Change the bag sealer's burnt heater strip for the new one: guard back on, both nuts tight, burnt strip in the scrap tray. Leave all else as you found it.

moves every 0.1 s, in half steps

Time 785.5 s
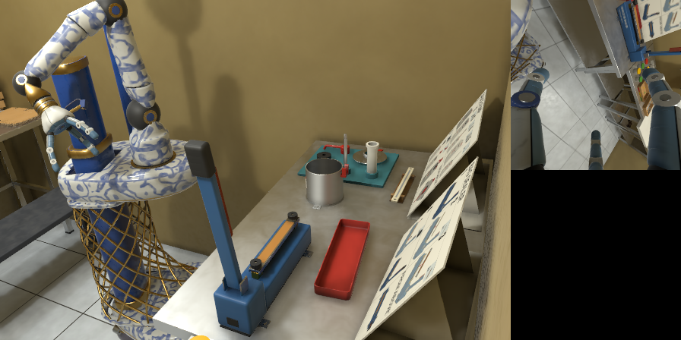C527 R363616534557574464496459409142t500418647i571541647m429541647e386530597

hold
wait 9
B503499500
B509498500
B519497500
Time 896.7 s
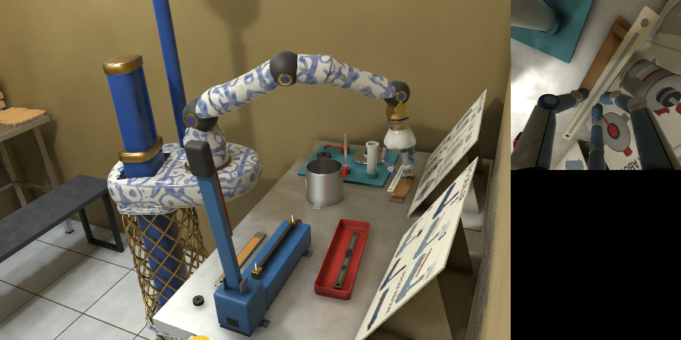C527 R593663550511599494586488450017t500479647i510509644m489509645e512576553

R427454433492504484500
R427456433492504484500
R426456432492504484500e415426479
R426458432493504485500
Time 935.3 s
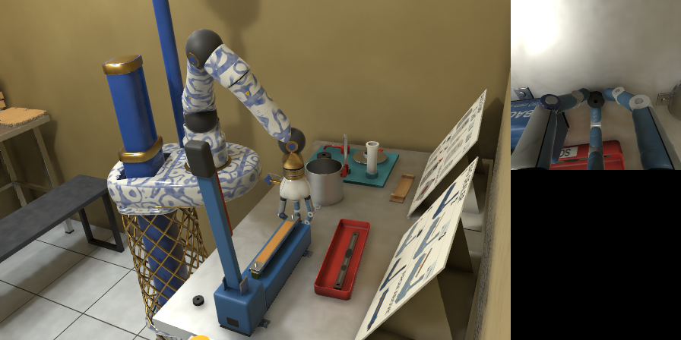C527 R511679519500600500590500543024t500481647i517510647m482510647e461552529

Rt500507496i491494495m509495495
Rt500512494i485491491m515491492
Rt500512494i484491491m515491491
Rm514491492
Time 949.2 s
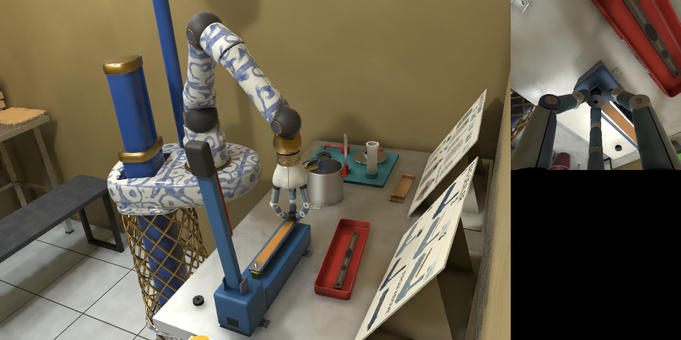C527 R507657496500600500487500401021t500482646i516509646m484509645e462544541

R500498500500608500500
R498498501500610500500
R498500501500608500500e513498513
R498500501500608500500
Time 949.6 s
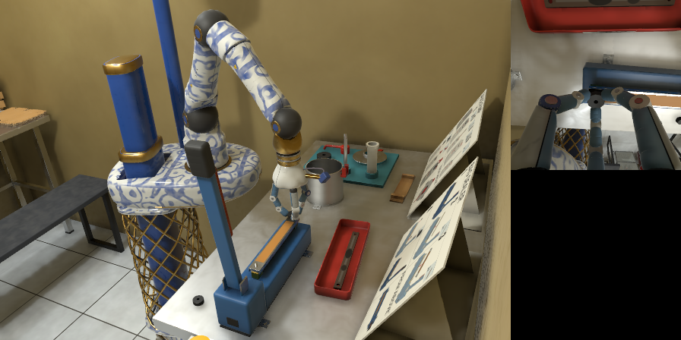C527 R507657496500600500415500447021t500482646i516509646m484509645e466543544

R498498501500608500500
R498500501500608500500
R498500501500608500500
R498498501500606500500t500509496i489495495m509493495
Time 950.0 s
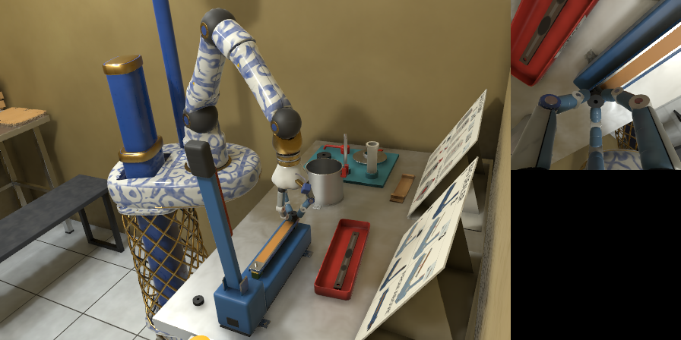C527 R507657496500600500403500523021t500482646i516509645m483509645e470543547

R500498500500592500500t500503499i496498499m503498499
R501500502500564500500t500499500i501500500m500501500
R501500502500496500500t500499500i501501500m499501500e495498497
R498500501500432500500t500498500i501501500m498500500e481498487
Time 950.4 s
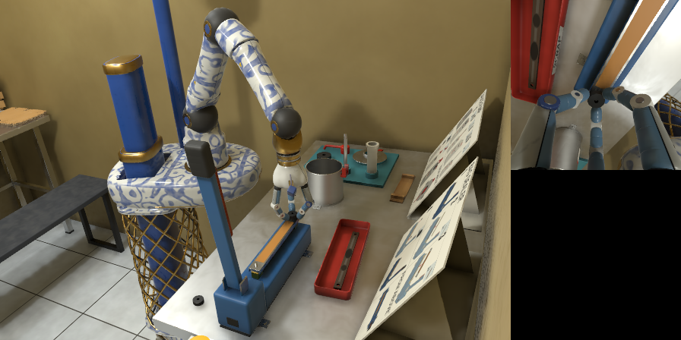C527 R507657496500600500414500551024t500480646i518509646m483511646e472543549

R497498500500398500500t500498500i501501500m497500500
R500498500498390501500t500498500i502501500m498501500
R500500500498390501500t500498499
R500500500500392500500t500498500
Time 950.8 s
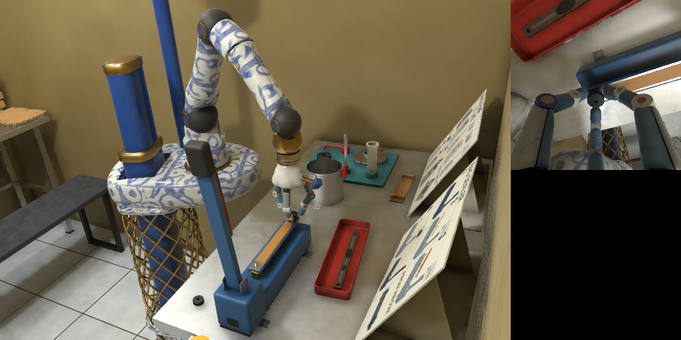C527 R507657496500600500405500468029t500477646i520511646m480511646e468543546

R500500500500392500500t500498500i502501500m499501500e476502481
R500498500500392500500
R500498500500392500500m498501501
R500500500500392500500
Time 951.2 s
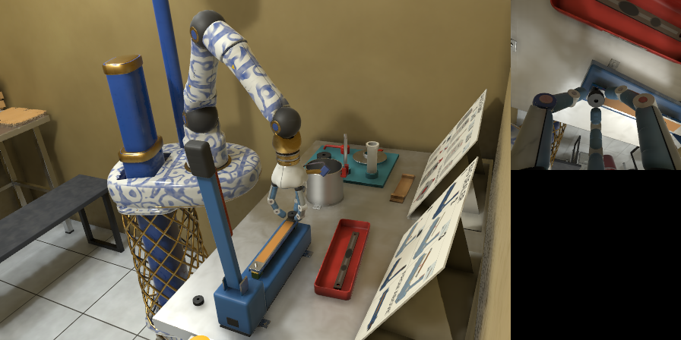C527 R507657496500600500456500410032t500476646i521512646m479512646e464543543

R500500500500392500500t500499500i501501500
R500500500500390500500e476506481
R502498499498392501500
R499498498498392501500
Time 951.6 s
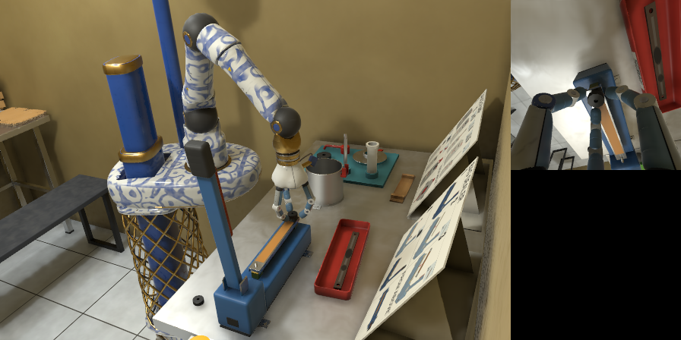C527 R507657496500600499533499405034t500475646i522512646m478512647e459544540

R500500500501392502500
R500500500501392502500e475510476
R500500500500392500500
R500500500500392500500
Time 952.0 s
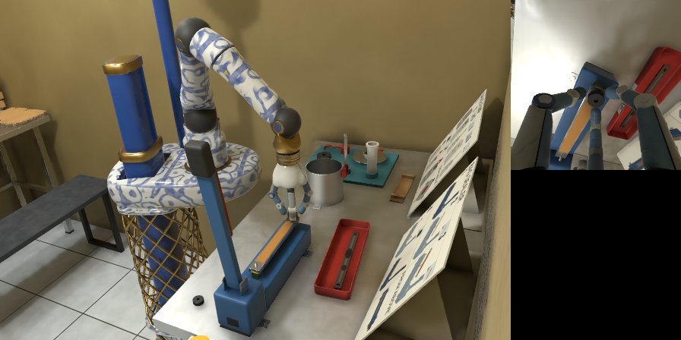C527 R507657496500600500585500448034t500475646i522513646m478512647e455546535

R500500500500392500500
R500500500500392500500
R498500501498392501500e473516476
R500500500498392501500
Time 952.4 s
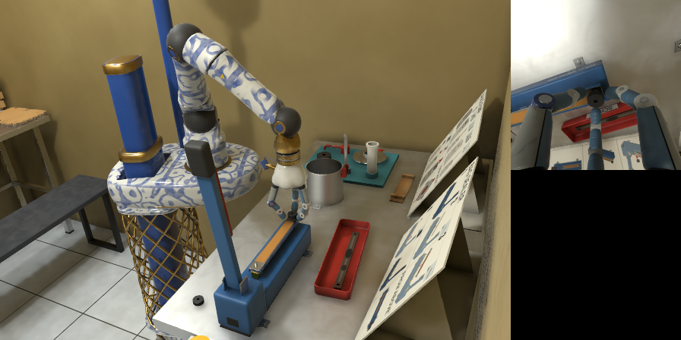C527 R507657496500600500597500524034t500475646i522513646m478512647e450548531

R499500498501392502500
R500500500501392502500
R500500500500392500500
R500500500500392500500e471524474
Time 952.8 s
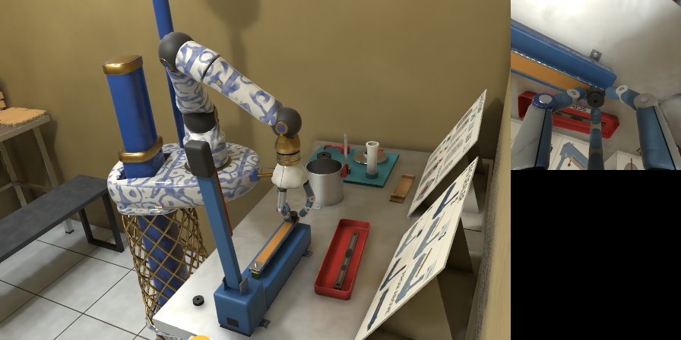C527 R507657496500600501552500585034t500475646i522513646m478512647e445552526

R500500500500390500500
R500500500500394500500t500502500i498499500m503499500
R500500500500410500500t500504500i496498500m504498500
R500500500500430500500m504497500e482520481
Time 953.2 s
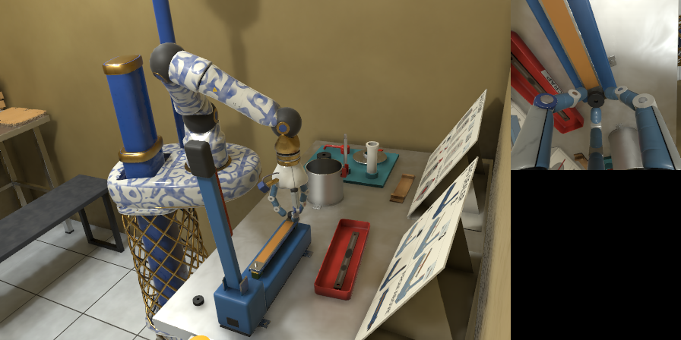C527 R507656496500600501474499597029t500477646i520511646m481511647e440557521

R498500501500460500500t500504500i496498500m504497500
Rt500502500i499499500m501499499
R500500500500498500500t500502499i496498498m505497497
Rt500506497i492495496m510495495
Rt500504498i494497497m508496497
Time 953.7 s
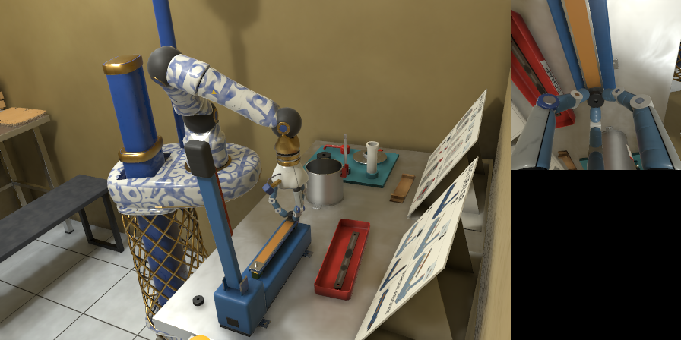C527 R507657496500600501463499593023t500480646i516509645m483509646e438559520

R500498500500508500500t500506498i493496497m510495496
R500498500500544500500t500507497i491495496m511494495
R500500500500584500500
R500498500500604500500i490495495m511493494e522474523
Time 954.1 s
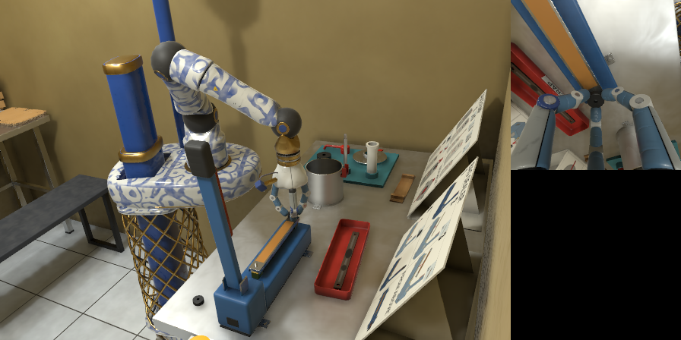C527 R507657496500600501492499600022t500481645i517509645m483510646e440556522

R500498500500608500500t500508496i488495494m513492493
R500500500500608500500t500509496i486494493m514491492
R500498500500608500500t500510496m515490492
R500498500500608500500e525480524
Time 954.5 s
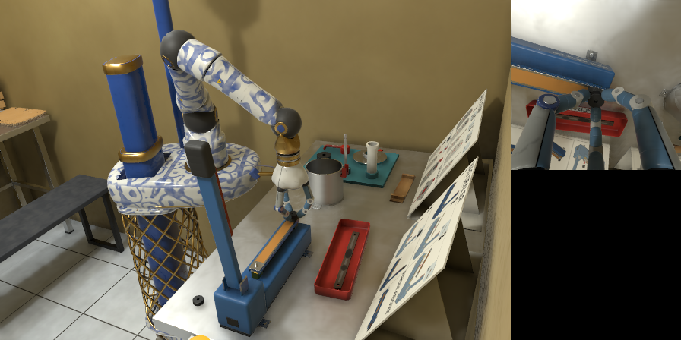C527 R507657496500600501572500569021t500481645i516509645m483509646e446551527

R500498500500608500500
R500498500500610500500
R500498500500608500500
R500498500500608500500e522488521
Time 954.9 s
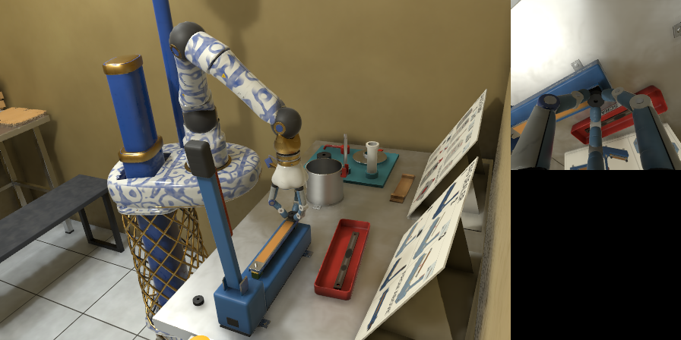C527 R507657496500600500600500507021t500481645i516509645m484509646e451547532

R500500500500608500500
R500500500499608498500
R500500500499608498500
R500498500502608499500
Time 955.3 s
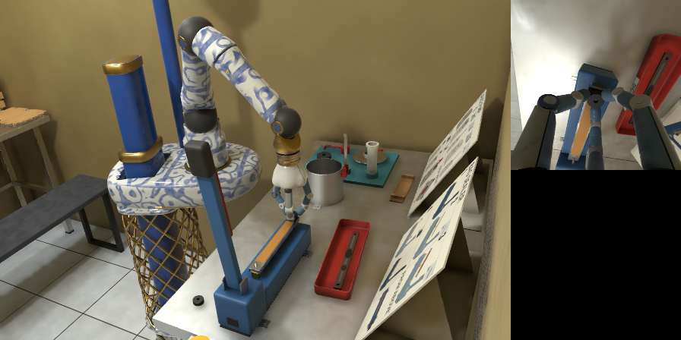C527 R507657496500600500569500427021t500481645i516509645m484509646e456545537

R500500500502610499500e517494514
R500500500500610500500
R498500501500608500500
R500500500500608500500
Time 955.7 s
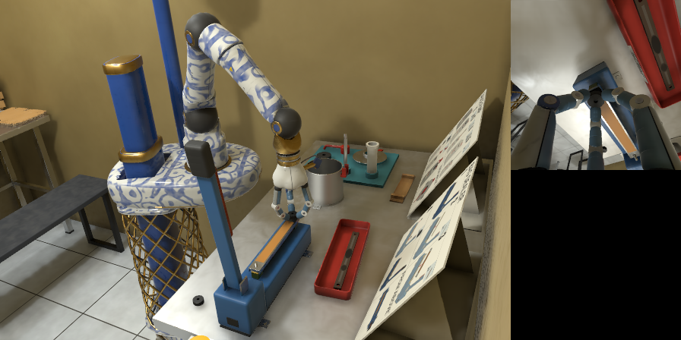C527 R507657496500600500496500400021t500481645i516509645m484509646e461544540

R500500500500608500500
R500500500500608500500
R500500500499608498500e514496514
R500500500499608498500
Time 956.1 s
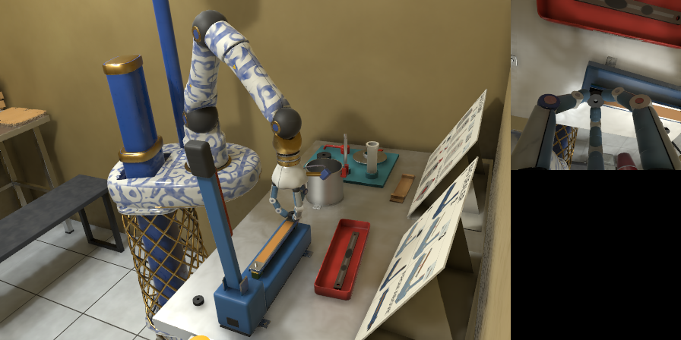C527 R507657496500600500427500432021t500481646i516509645m484509646e465543543

R500500500500608500500
R500500500502608499500
R500500500500608500500
R500500500500608500500
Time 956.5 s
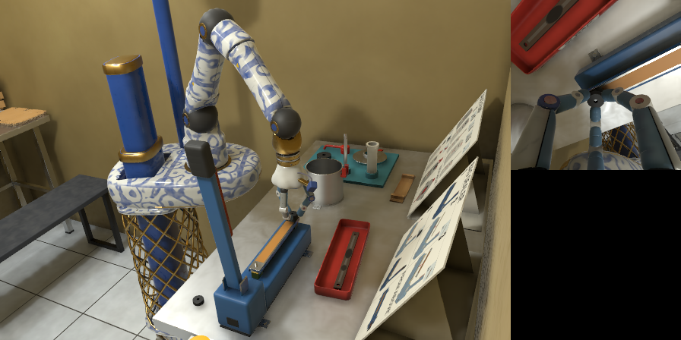C527 R507657496500600500400500504021t500481646i516509645m483509646e469543547

R500500500500604500500t500508496i490495495m511494495e515500511
R500500500500590500500t500503499i496498499m504498499
R500500500500564500500t500499500i501500500m499500500
R501500502500498500500t500499500i501501500m499500500
